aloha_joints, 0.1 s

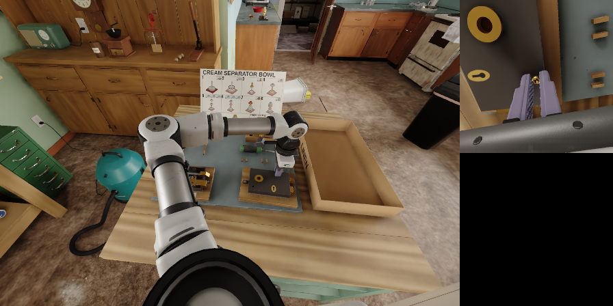R joints -18 95 94 111 88 84 -168, 612 -283 73, 1 0 -100, 96 -27 1, 9. Torso joints 641. Base. Camera 248 -17 613, 67 -14 -73, -21 -98 0
[-0.314, 1.656, 1.642, 1.941, 1.529, 1.473, -2.923, 0.08, 0.641, 0.000, 0.000, 0.000]

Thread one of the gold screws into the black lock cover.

[-0.310, 1.657, 1.643, 1.939, 1.530, 1.478, -2.734, 0.00, 0.641, 0.000, 0.000, 0.000]
